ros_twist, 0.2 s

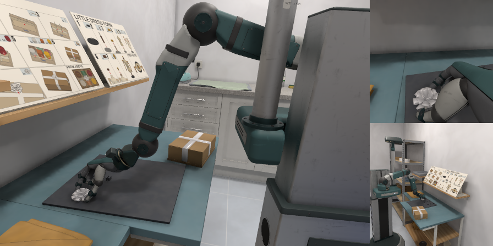R -2 638 24, -49 37 -79, 60 80 0, 30, tips 15 16 124, 15 79 125, 6 44 70. Base. Camera -557 317 439, 95 6 -30, 8 -100 6

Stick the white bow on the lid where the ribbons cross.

twist: {linear: {x: 0.000, y: 0.000, z: 0.000}, angular: {x: 0.00, y: 0.00, z: 0.00}}
gripper: {position: 0.015}
thumb: {thumb_x: 0.000, thumb_y: 0.000, thumb_z: 0.000}
index: {index_x: 0.000, index_y: 0.000, index_z: 0.000}
middle: {middle_x: 0.000, middle_y: 0.000, middle_z: -0.009}
cmd_vel: {linear: {x: 0.000, y: 0.000}, angular: {z: 0.00}}
